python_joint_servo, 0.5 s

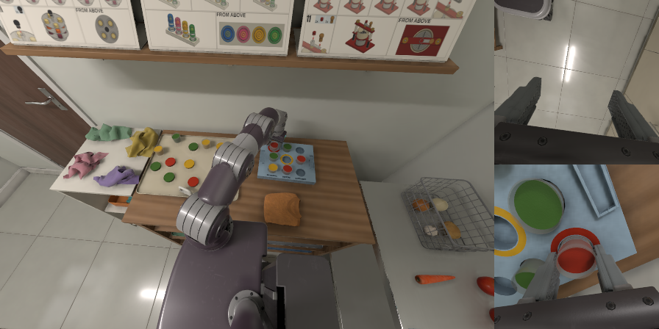R joints 113 75 10 43 0 46 0, -166 -716 56, -4 -10 -99, 92 -39 0, 49. L joints 43 18 30 101 0 30 -43, 321 431 192, 0 0 -100, 0 100 0, 94. Torso joints 807. Base. Head -86 57. Camera -56 -71 840, 4 -54 -84, -100 -7 0
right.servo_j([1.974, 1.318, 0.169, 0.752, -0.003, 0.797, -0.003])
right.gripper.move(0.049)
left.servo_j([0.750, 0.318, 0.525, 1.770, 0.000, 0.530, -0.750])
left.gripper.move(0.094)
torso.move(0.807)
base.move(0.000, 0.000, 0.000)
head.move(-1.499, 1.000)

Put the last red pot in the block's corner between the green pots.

right.servo_j([1.975, 1.323, 0.169, 0.749, -0.002, 0.794, -0.004])
right.gripper.move(0.064)
head.move(-1.498, 1.000)
